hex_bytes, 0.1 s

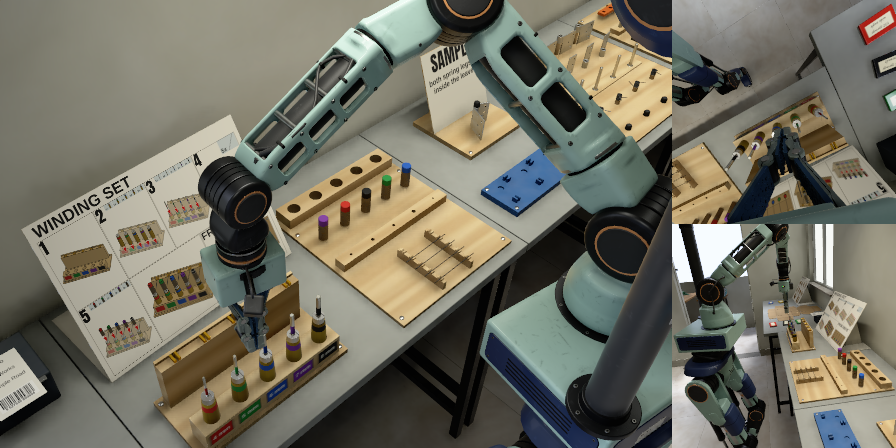R -112 850 637, 0 100 0, -87 0 -49, 0. Base. Camera 1049, 1 70 72, 100 -1 0

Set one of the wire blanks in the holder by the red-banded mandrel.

8468C98A37FA80A73AFFF800800800
